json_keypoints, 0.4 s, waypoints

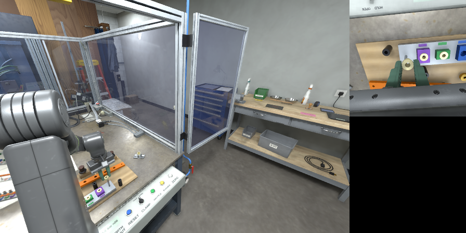R 496 -192 131, 0 0 -100, 0 100 0, 22. Base. Camera -107 -69 707, 61 -67 -42, -74 -67 0
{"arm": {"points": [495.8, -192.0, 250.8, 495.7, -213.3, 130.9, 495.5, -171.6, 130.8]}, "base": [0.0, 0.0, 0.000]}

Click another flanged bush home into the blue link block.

{"arm": {"points": [510.1, -72.7, 239.6, 510.2, -88.8, 119.6, 510.1, -56.3, 119.6]}, "base": [0.0, -0.2, 0.000]}
